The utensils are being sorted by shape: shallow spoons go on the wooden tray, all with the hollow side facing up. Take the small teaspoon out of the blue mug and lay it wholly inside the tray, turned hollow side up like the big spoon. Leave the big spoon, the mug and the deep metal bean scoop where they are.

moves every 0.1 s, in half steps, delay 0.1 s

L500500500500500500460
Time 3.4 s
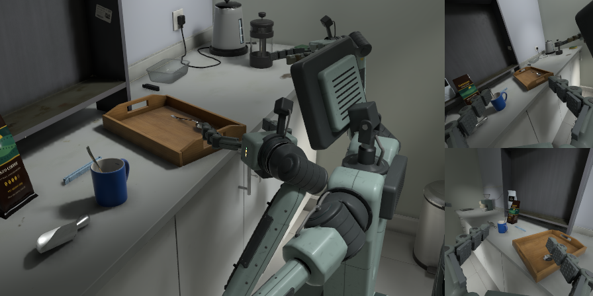C526 R537597590405507470472520594116e611670640 L507597479459507591591510540116e494665399

L488498505500500500460
L471494516500500500460
L447492531500500500460
L426492542500500500460
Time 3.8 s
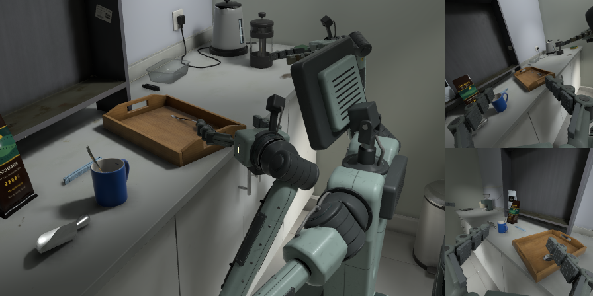C526 R537597590405507470472520594116e610670640 L503596482459507591591510540101e494665399

L413496549500500500460
L409498551502498501460
L409504551502498501460
L409510551e489504512
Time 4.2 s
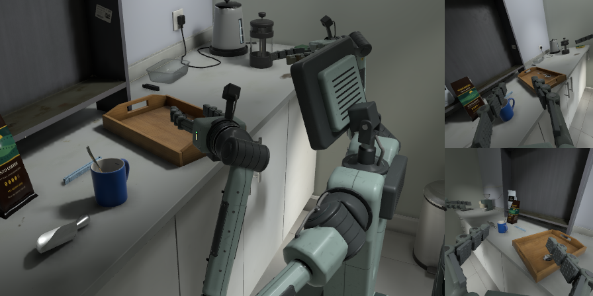C526 R537597590405507470472520594116e611670640 L483595493459508591591510540051e495666399

L409514551498496499500e486488513
L410518550491490495500e482470508
L423520543487484491500e475454516
L436520534482478486500e463452530
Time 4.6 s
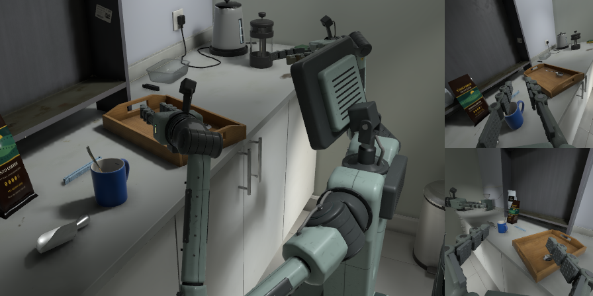C526 R537597590405507470472520594116e611670640 L463599504456514589590510543030e492662401

L446518528479474484500
L450520526477474483500
L454520523480474482500
L456522522481474481500
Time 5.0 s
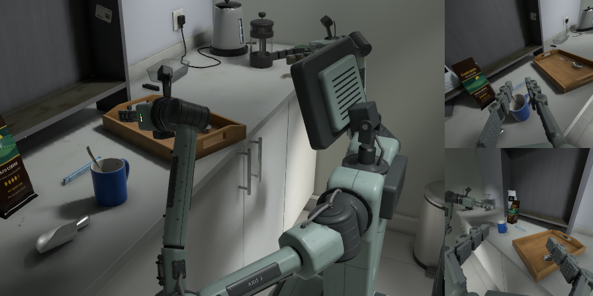C526 R537597590405507470472520594116e611670640 L453603509445531578583507556030e483652410

L459522521482474479500
L462524520482474479500
L463524519484474480500
L466524518484474478500
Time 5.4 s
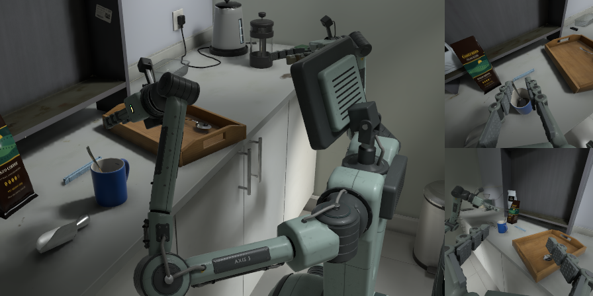C526 R537597590405507470472520594116e611670640 L442609515438552558570504572030e475643424

L469524515484474478500e486460547
L472526514484474478500e495452531
L476524512487476477500e500448525
L479524509489476478500e501454523
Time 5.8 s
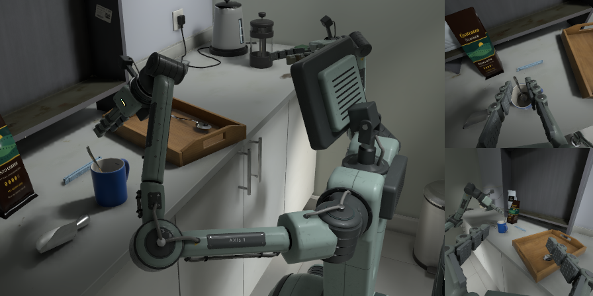C526 R537597590405507470472520594116e611670640 L435615518439569538555502584030e472634434

L485520508492480482500e501462523
L488514505496486486500e500476516
L495508502498492492500e501490507
L498502499499496497500
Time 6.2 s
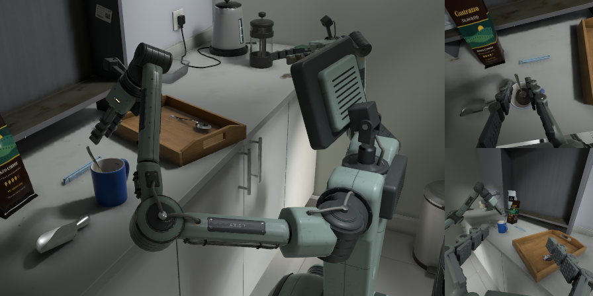C526 R537597590405507470472520594116e610670640 L432618519444579526543500590030e472626439

L500500500
hold
hold
L495506502e503494495
L485516503501496498500e505490491
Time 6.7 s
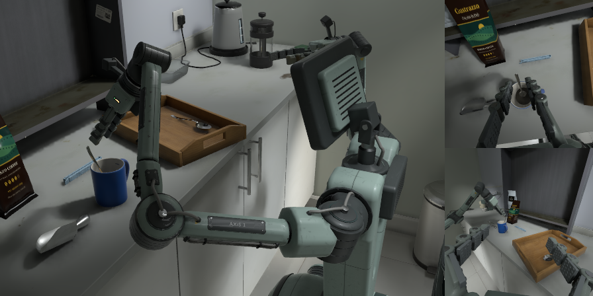C526 R537597590405507470472520594116e610670640 L432619519444579525542500591030e472625439

L475530505500494496500e501500494
L468540508e496514498
L472540510
L479532509
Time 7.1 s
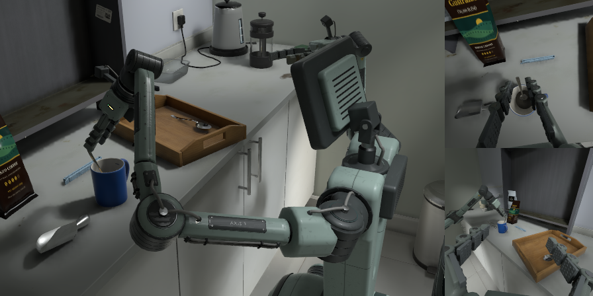C526 R537597590405507470472520594116e610670640 L427625521445580524540500592030e472625438

L487520507
L492512502
L495506502
hold
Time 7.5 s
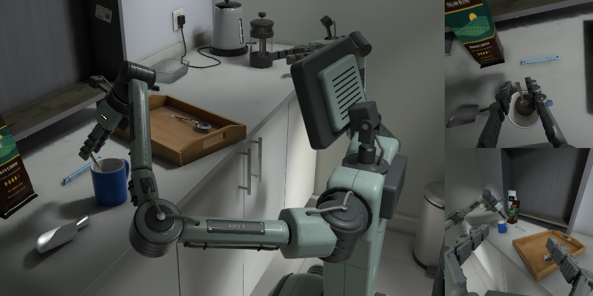C526 R537597590405507470472520594116e610670640 L423630522445580524540500592030e472628439

hold
L502498501502500501478
hold
hold
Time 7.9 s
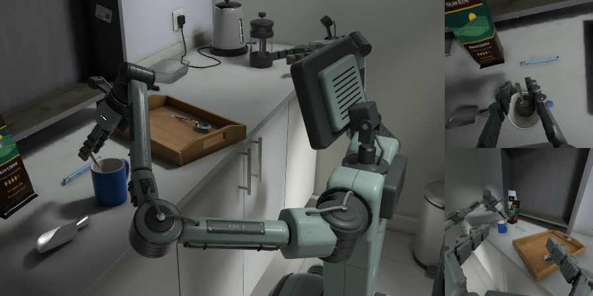C526 R537597590405507470472520594116e610670640 L423630522445580524540499592030e472628438

hold
hold
hold
L500498500
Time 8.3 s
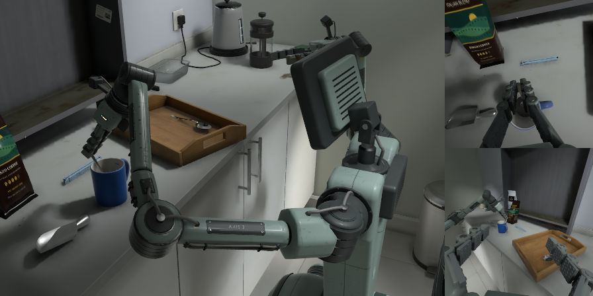C526 R537597590405507470472520594116e610670640 L423630522445580524540499592009e472628438

L501490498500500500497
L501476498
L504448497
L506424497
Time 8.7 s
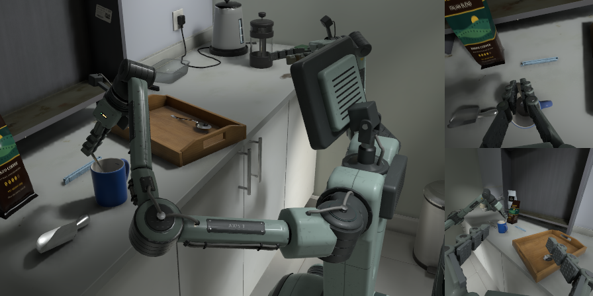C526 R537597590405507470472520594116e610670640 L423627522445580525540499592008e472627439

L508410498e514438521
L505412498e520430518
L505428498e518444517
L504452497e513464509
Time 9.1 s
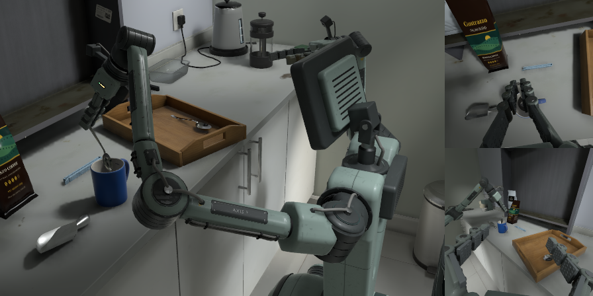C526 R537597590405507470472520594116e610670640 L424609522445580524540499592008e474615444

L501478498e507480504
hold
hold
hold
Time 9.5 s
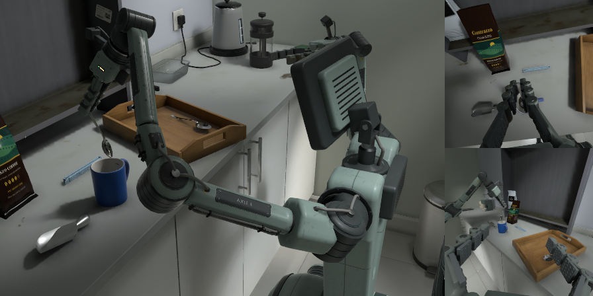C526 R537597590405507470472520594116e610670640 L425602521445580524540499592008e476609445

hold
L505500507495506502500
L511500517489516503500
L517500527484524505500
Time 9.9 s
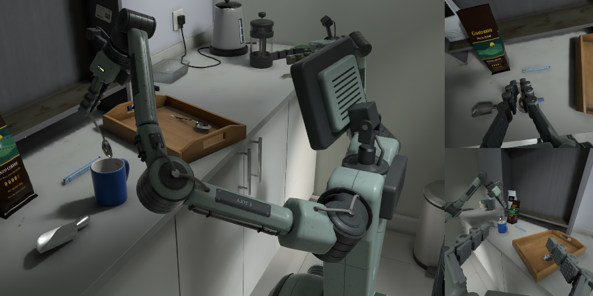C526 R537597590405507470472520594116e610670640 L425603522445580524541501591008e476609445

L521502534480528508500e507480517
L524502536478528507500e510474515
L526502536480530508500e507482517
L525506538480532508500e504488522
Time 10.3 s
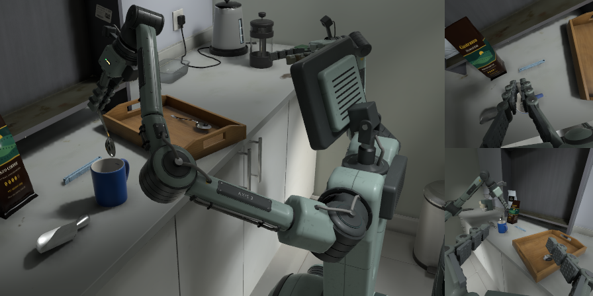C526 R537597590405507470472520594116e610670640 L430603529446581523558516580008e477606449

L523508537479532505500
L525508538481530506500
L525510538481530506500
L525512538480532508500
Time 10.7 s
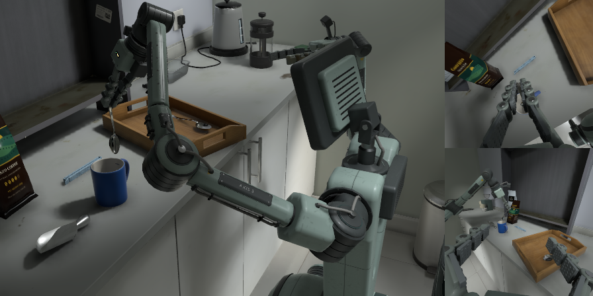C526 R537597590405507470472520594116e611670640 L435604537448582523574530560008e478603454

L525512538480532508500
L526512536481530506500
L526512536481530506500
L523514537481532506500
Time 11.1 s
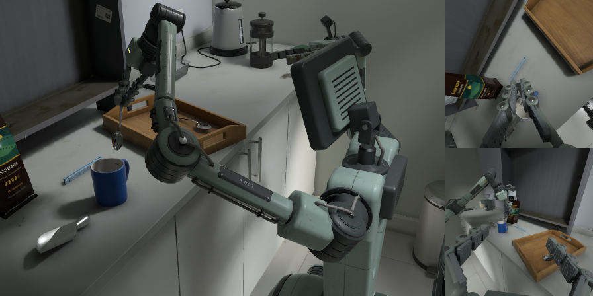C526 R537597590405507470472520594116e611670640 L441607546449583523584542535008e479602461

L525514538481532506500
L524516536481532506500
L524516536481532506500
L524516536481532506500
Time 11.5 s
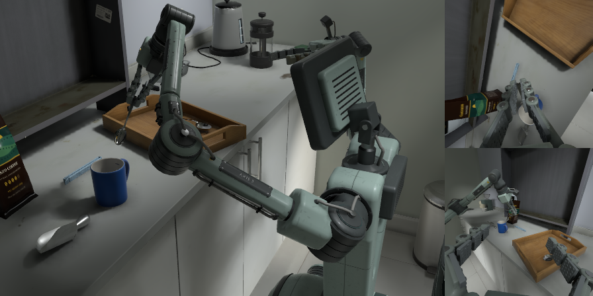C526 R537597590405507470472520594116e611670640 L446610554451584523587549507008e479602467

L524516536481532506500
L522518535483532507500
L521518534483532507500
L522518532483532507500
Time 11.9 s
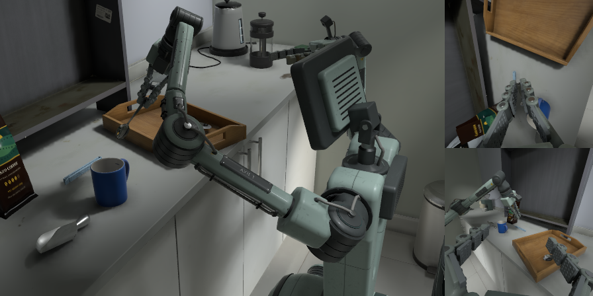C526 R537597590405507470472520594116e611670640 L451614562452585522583552478008e480602473

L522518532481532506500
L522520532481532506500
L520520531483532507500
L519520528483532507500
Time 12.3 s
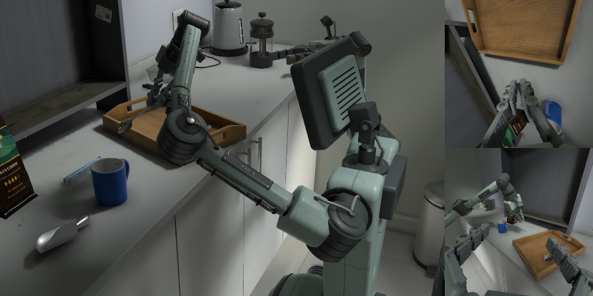C526 R537597590405507470472520594116e611670640 L456618569454586522571550451008e481602479

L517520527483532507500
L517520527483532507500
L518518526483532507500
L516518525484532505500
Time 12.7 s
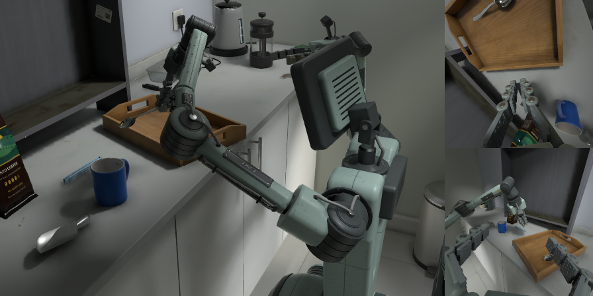C526 R537597590405507470472520594116e611670640 L460623576455587521554545429008e482603484

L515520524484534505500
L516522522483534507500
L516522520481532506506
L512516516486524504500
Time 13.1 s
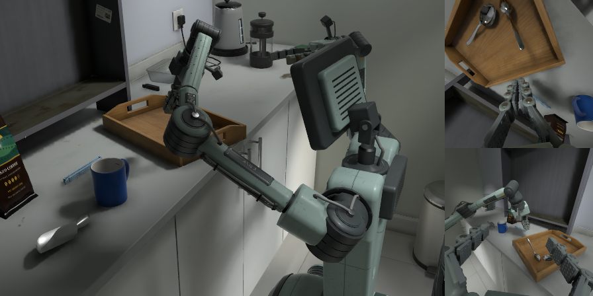C526 R537597590405507470472520594116e611670640 L464627581456587521531537412002e483604489

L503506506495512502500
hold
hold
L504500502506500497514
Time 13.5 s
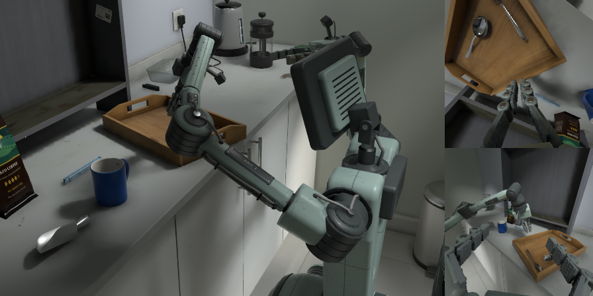C526 R537597590405507470472520594116e610670640 L465630583457588520520531407006e484605491

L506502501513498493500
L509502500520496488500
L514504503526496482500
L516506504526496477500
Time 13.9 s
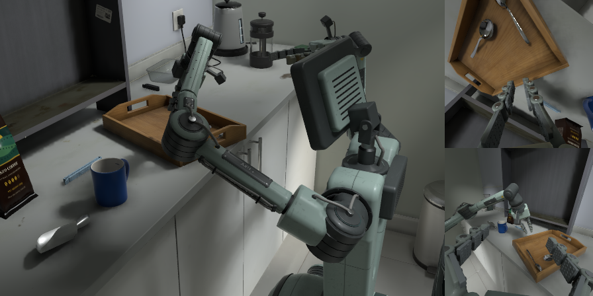C526 R537597590405507470471520594116e610670640 L466630583461588528523539411020e481607487

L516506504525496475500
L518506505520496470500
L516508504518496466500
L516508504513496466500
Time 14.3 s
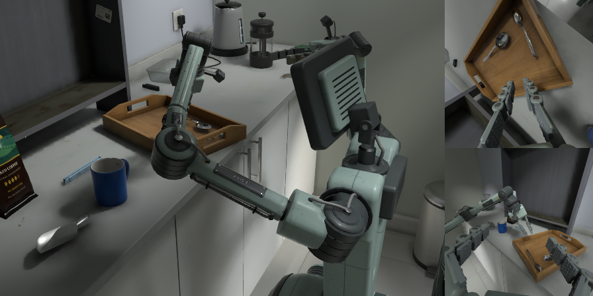C526 R537597590405507470471520594116e610670640 L470631584477587543535549420020e476614481

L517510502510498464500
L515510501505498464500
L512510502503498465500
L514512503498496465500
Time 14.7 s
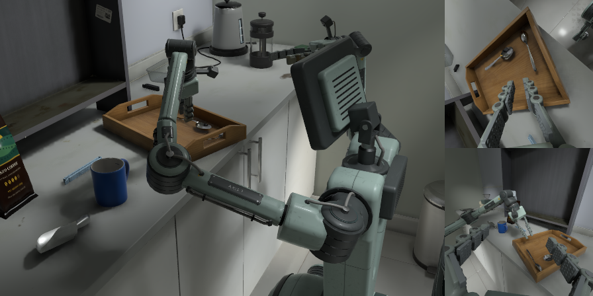C526 R537597590405507470472520594116e610670640 L474633585499587550549544425020e473621479

L512514502494496465500
L511514501489498465500
L509514500486498467500
L507514499484498471500
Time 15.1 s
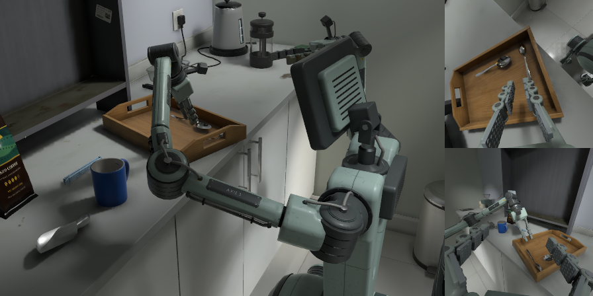C526 R537597590405507470472520594116e611670640 L476636585522586547561525425020e473625483

L507514499482498474500
L503512499485498481500
L503508499489500487500
L501504498494500494500
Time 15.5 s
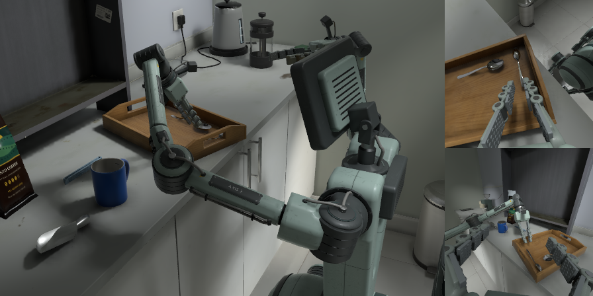C526 R537597591405507470472520594116e611670640 L478639585538585537565504424020e475626490

L500502500
hold
hold
L503516504499498502500
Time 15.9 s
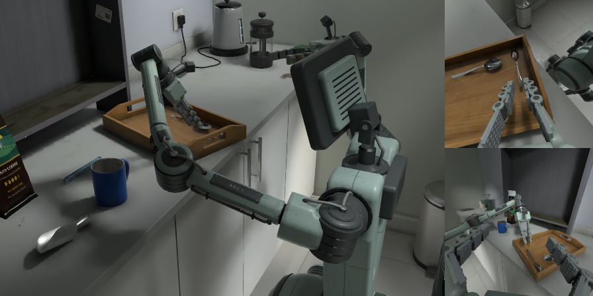C526 R537597590405507470472520594116e611670640 L478639585540585534565500424020e476626491

L504532505499496502500
L506548506499496502500
L508554506
L508548506
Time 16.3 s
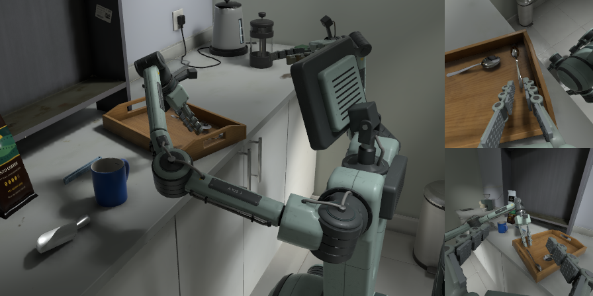C526 R537597590405507470472520594116e610670640 L479646586539585535567500425020e474630490

L506534506
L503520504
L499510502
L500504500
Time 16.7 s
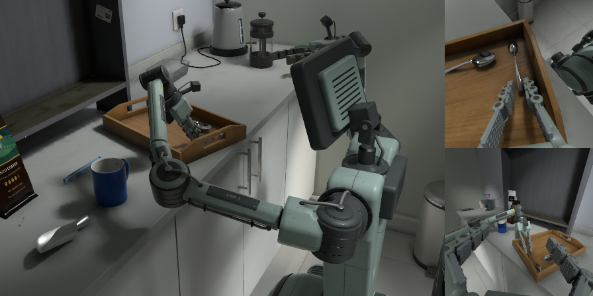C526 R537597590405507470472520594116e610670640 L480654587538586535567500426020e473635489

hold
hold
L500500500500500500488
hold
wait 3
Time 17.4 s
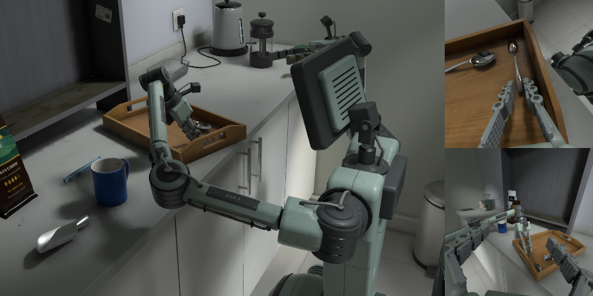C526 R537597590405507470472520594116e610670640 L480654587538586535567500426020e473635489

hold
hold
L500494500
L500488500500500500497
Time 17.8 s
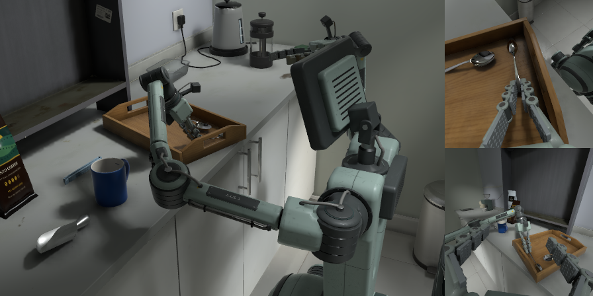C526 R537597590405507470472520594116e610670640 L480654587538586535567500426009e473635489

L500476500
L500468500
L500468500
L502476501
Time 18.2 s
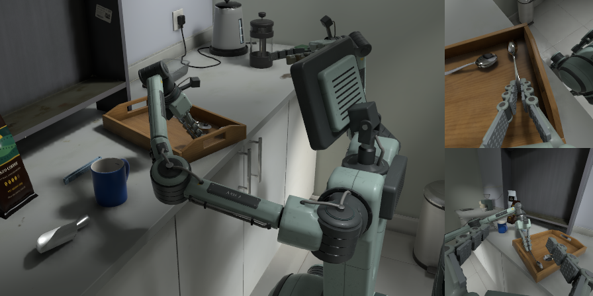C526 R537597590405507470472520594116e610670640 L480651587538586535567500426008e474632490

L502488501
L500496500
hold
hold
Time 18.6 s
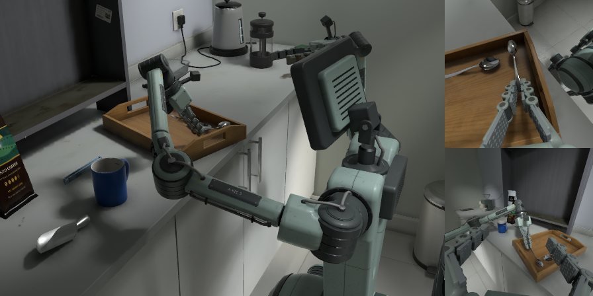C526 R537597590405507470472520594116e610670640 L480646587538586535567500425008e474630491

R484500500500500500460 L498496499500492496500
R462502500500500500460 L495490497498486492500
R438508501500500500460 L490486497496478486500
R421514503 L490482497495472484500
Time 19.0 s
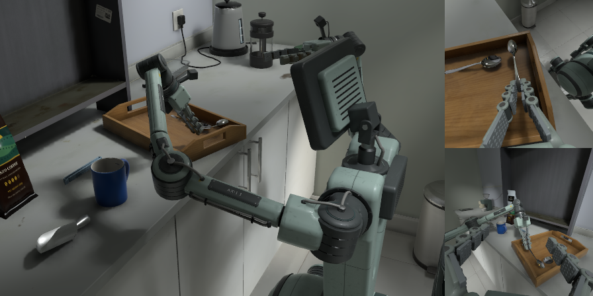C526 R531597590405507470471520594116e611669641 L479645586539584537572496431008e474630490

R412518503497500501500 L489480494494470481500
R413522501492502498460 L489478494495470479500
R430520504483504493460e494476506 L487478495495470479500
R451514503474506489460 L486478492495472479500
